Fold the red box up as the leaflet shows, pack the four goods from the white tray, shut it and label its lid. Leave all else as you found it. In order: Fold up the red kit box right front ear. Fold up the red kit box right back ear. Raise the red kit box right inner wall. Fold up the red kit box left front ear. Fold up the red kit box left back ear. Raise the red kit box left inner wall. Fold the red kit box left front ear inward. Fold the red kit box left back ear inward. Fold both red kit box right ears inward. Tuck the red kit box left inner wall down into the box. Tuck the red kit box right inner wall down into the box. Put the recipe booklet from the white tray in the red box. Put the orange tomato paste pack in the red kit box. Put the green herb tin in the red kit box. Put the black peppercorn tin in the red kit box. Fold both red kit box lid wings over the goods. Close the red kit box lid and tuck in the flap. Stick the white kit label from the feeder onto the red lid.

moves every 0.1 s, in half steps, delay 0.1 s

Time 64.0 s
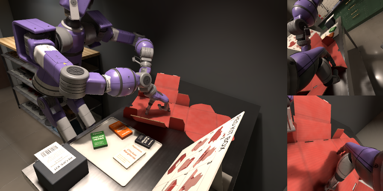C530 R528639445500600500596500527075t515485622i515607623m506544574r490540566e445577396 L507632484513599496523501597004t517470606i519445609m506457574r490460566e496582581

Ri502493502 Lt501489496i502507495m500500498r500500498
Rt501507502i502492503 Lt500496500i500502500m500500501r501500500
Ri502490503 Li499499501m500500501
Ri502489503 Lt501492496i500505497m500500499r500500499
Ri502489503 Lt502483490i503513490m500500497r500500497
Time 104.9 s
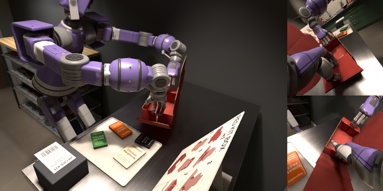C530 R517623411485595473534531589000t564595580i523581605m504584611r487578606e447566397 L541618476499600496530504595026t515475625i524434624m506434624r490460566e509575559

Li500495503
L504544506
L504548506i500494503m501496502
L505550504m501495502
Li500493503
Ri503503503 Li500492503
Li500491503m500494502
Li500490503
Ri503503503r499501501 L506536508t500504500i500485502m500490502
L506508513i501484502m500489502
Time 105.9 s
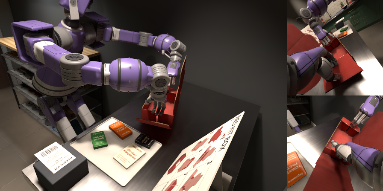C530 R517623412485595473535531589000t564595580i523580605m504584611r487578606e448566397 L541618477499600496530504595029t515475625i523433626m506430626r490460566e509575559

Ri503503503 L506496513507500498500t500504500i501485501m500491501e499484508
L503494509500500500500t500505500i501484500m500491500
L501498509496500501500i500490499m500496499
Ri502503502r498503502 L501504511493500502500t500507500i500499499m500498499
L503506509491500503500t500508500i500502499m500498499
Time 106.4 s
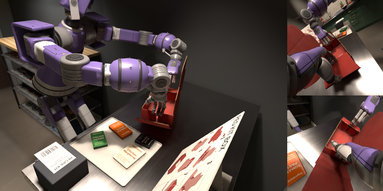C530 R518623411485595473534531589000t564595580i524580605m504584611r487577606e447565397 L542617480499600495531505595051t515483625i524415626m506419626r490460566e508574562

L505506510488500504500t500508500i500501500m500497500
L505508510485500506500t500506500i500499500m500496500
L503512511481500506500t500506500i500496500m500495500
Ri501503502r498503502 L501514509474500508500
L501514504469500511500m500498500
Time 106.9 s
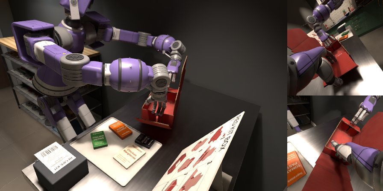C530 R517623411486595473534531589000t564595580i524580605m504584611r487578606e447565397 L542618483494598479530522593065t515493625i524413626m506413625r490460566e505578567

L500516500465500512500
Ri501504501r499504502 L499516497462500513500
L498516493467500512500
L496512486476500509500
L492506474485500506500
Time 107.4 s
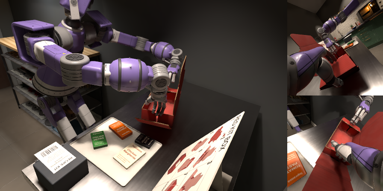C530 R517623412486595473534531589000t564595580i523581605m504584611r487578606e447565396 L541621481485587453527549583067t515494625i524412626m506412625r490460566e502587568

Ri501502502r498503501 L487502462492500504500e504506489
L484500453m500501500
L485500451503500499500t501490500i499504500m500505499r500500499
L487502458t501478499i499510500m500510499r500500497
Ri502502502 L493506477t502465494i499517499m500516497
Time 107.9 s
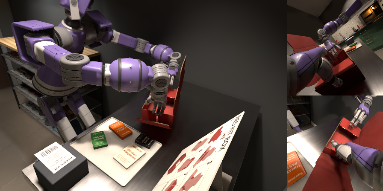C530 R517624411485595473534531589000t564595580i523581605m504584611r487579606e447566396 L537621470485586451526551582054t515487625i523417626m506418625r490460565e503588565

L497510489509500499500t502473495i499512499m500511498r500500497
L499516491521500494500t500508500i501497500m500496501r500500503
L498516487533500490500t499516502i501494501m500494503
L497518489538500487500t499516502m500496502
Ri501502502r498502502 L502514494535500488500t499505501i500503500m500503501
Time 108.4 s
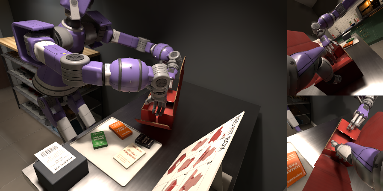C530 R517624412485595473534531589000t564595580i523581605m504584611r487579606e447566397 L536624469490595469529533590050t515487625i524421626m506421625r490460566e506584562

L504514499528500490500t499500500m500503500
L504512501524500491500t500494500i500506500m500501500
L503516503523500493500t500494500i500501500e510478489
L503518503521500494500t501495500
L504520506518500496500t500495500m500501500
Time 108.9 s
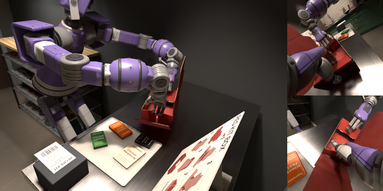C530 R517624412486595473534531589000t564595580i523581605m504584611r487578606e447566396 L537625469497599488531512594046t515482625i524422626m507420625r490460566e509578558

L506520508518500496500t500494499m500501500
L504512506518500496500i500501500m500501500
Ri501501503 L503506503521500494500t500495500
L504504501523500493500t500497500
Rr499502502 L504504501523500493500t500492500
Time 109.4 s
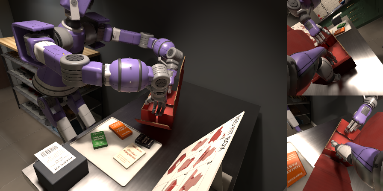C530 R517624412486595473534531589000t564595580i523580605m504584611r487578606e447566396 L537628471502600505531494595040t515475624i524421626m507420626r490460566e510575554

L503504503521500492500t500497499i500504499m500503499r500500499
Ri502503502 L503504503519500494500t500496499i499505499m500505499r500500498
L503502503516500495500t500497499i499507499m500506499r500500498
L504502501511500497500r500500498
Ri502503501
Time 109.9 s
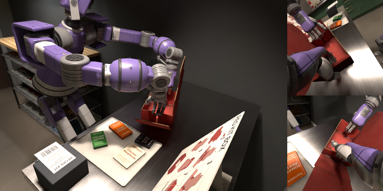C530 R517624412485595473534531589000t564595580i523580605m504584611r487578606e447566396 L538628473507598520530478593029t515469623i523425625m507425625r490459564e512572550

L503502499503500499500t500498500i500504500m500503500
Rr498503502
Ri501503502 L503502499t500498500i500504500r500500499
Lt500498499i500504499m499503499
Li500504499
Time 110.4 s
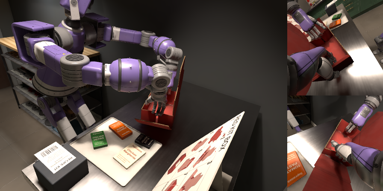C530 R517624412486595473534531589000t564595580i523581605m504584611r487578606e447566396 L538628473508597521530477593024t515466623i523428625m506427625r490459563e512572549

Ri501502502
Lt500499500i500503500m500502500
Rr498504501
hold
hold
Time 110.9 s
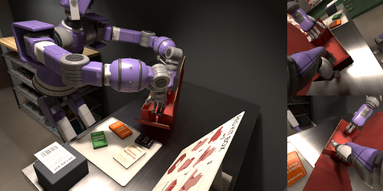C530 R517624412486595473534531589000t564595580i523581605m504584611r487579606e447566396 L538628473507597521530477593021t516465623i524429625m506429625r490460563e512572549

Li500503499m500502499
Ri501501502 Lt500499500
Rr498502502 Lm500502500
hold
hold
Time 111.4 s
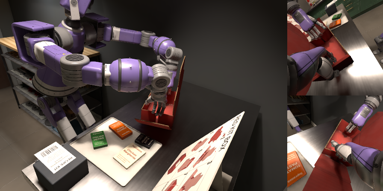C530 R517624412486595473534531589000t564595580i523580605m504584611r487579606e447566396 L538628473507597521530477593019t516464623i524430625m506430625r490460563e512572549

Ri502502502r498502502
Li499503500
hold
hold
Rr498502502 Lt500499500m500502500
hold
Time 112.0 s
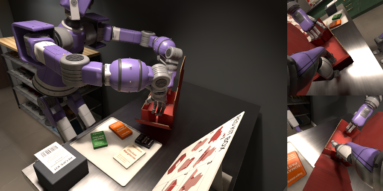C530 R517624412486595473534531589000t564595580i523580605m504584611r487578606e447566396 L538628473507597521530477593018t516464623i523431625m506430625r490460563e512572549

hold
Ri502503502 Lt500498500i500503500m500502499
Lt500497499i500504499m500503499
Lt500496499i500505499m500504499
Lt500496499i500505499m500504499
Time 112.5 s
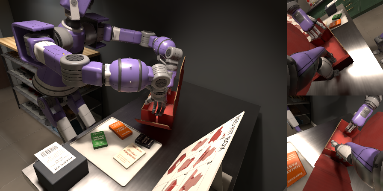C530 R517624412486595473534531589000t564595580i523581605m504584611r487578606e447566396 L538628473507597521530477593014t516461622i523432625m506432625r490460563e512572549

Ri501502502 Lt500496499i500505499m500504499r500500499
Lt500495499i499505499m500504499
Lt500494498i499506499m500505499
Lt501493498i499507499r500499499
Lt501492497i499507498m500506498
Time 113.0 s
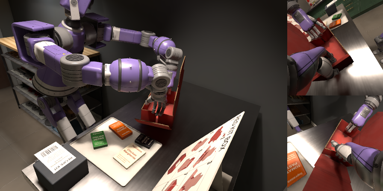C530 R517624412486595473534531589000t564595580i523581605m504584611r487578606e447566396 L538628473507597521530477593009t516458622i523434625m506435624r490459562e512572549

Rr498503502 Lt501490497i499508498m500506498
Lt501489496i499508498m500507498
Lt501488495i499509497m500507497r500500499
Lt501487494i499510497m499508497
L500502500t502486494i499510497m499509497
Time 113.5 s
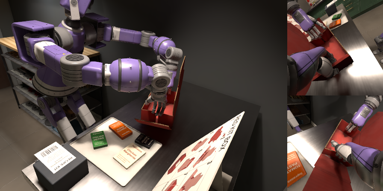C530 R517624412486595473534531589000t564595580i523581605m504584611r487578606e447566396 L538628473507597521530477593006t516457622i523436625m507436624r490459560e512572549

Lt502485494i499510497
Ri501501502 Lt502484493i499511497m500509496r500500499
Lt502483493i499512497m500510496
Lt503482491i498512496m500511495
Lt503480491i498513496
